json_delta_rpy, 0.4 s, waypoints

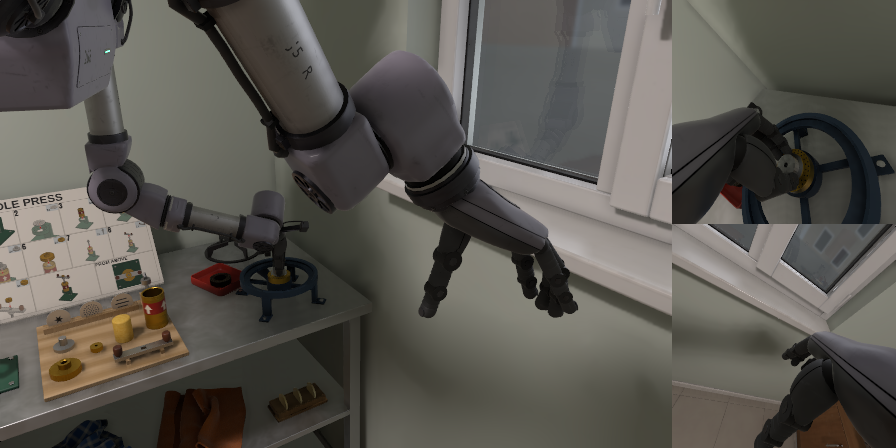R 487 -386 411, 0 0 -100, 100 0 0, 96, tips 15 -12 123, 26 105 124, 5 106 125, -16 106 122, -40 102 103. L 343 383 88, -1 0 -100, -12 -99 1, 25, tips 15 -27 124, 22 -65 125, 5 -69 126, -11 -40 59, -27 -38 54. Base. Camera 252 -793 674, 19 91 -37, 98 -21 -1

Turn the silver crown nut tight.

{"right": {"position": {"x": -0.1, "y": -0.4, "z": 0.2}, "rotation": {"roll": 0.0, "pitch": -0.1, "yaw": 0.0}}, "left": {"position": {"x": -0.1, "y": -0.6, "z": 0.1}, "rotation": {"roll": -0.2, "pitch": -0.6, "yaw": -54.6}, "grip": 0.10, "thumb": {"thumb_x": 1.8, "thumb_y": -17.1, "thumb_z": -4.9}, "index": {"index_x": -1.0, "index_y": 9.1, "index_z": -2.8}, "middle": {"middle_x": 0.0, "middle_y": 10.9, "middle_z": -4.8}, "ring": {"ring_x": 0.0, "ring_y": -1.0, "ring_z": -2.0}, "little": {"little_x": 0.0, "little_y": -1.0, "little_z": -2.0}}, "base": {"forward": 0.4, "left": 0.1, "turn_left": 0.0}}
